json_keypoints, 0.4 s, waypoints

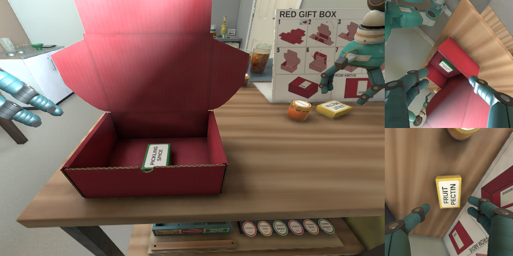R 588 -482 66, 9 -24 -97, 94 35 0, 71, tips 0 -45 146, 12 44 146, -12 44 146. L 406 197 144, -3 -64 -77, 78 47 -42, 76, tips 0 47 146, 12 -46 146, -12 -47 146. Base. Head -4 37. Camera 195 -6 258, 80 -6 -60, -7 -100 0
{"right": {"points": [576.5, -453.0, 181.8, 544.9, -498.1, 65.8, 630.6, -466.2, 66.1], "thumb": [0.0, -45.0, 145.5], "index": [11.5, 43.6, 146.3], "middle": [-11.5, 43.7, 146.5]}, "left": {"points": [410.2, 273.1, 236.8, 443.9, 219.3, 124.2, 369.0, 174.1, 164.5], "thumb": [0.0, 47.4, 145.6], "index": [11.5, -45.7, 146.5], "middle": [-11.5, -46.5, 146.4]}, "base": [0.0, 0.0, 0.000], "head": [-0.070, 0.646]}

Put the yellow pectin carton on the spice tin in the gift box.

{"right": {"points": [577.9, -449.8, 141.4, 552.8, -492.4, 25.5, 625.1, -465.5, 25.6], "thumb": [0.0, -36.6, 145.6], "index": [11.5, 35.8, 146.3], "middle": [-11.5, 36.6, 146.5]}, "left": {"points": [410.4, 273.2, 236.6, 444.0, 219.4, 124.0, 369.3, 174.3, 164.3], "thumb": [0.0, 47.5, 145.6], "index": [11.5, -46.0, 146.5], "middle": [-11.5, -46.2, 146.4]}, "base": [-0.2, 0.2, 0.000]}
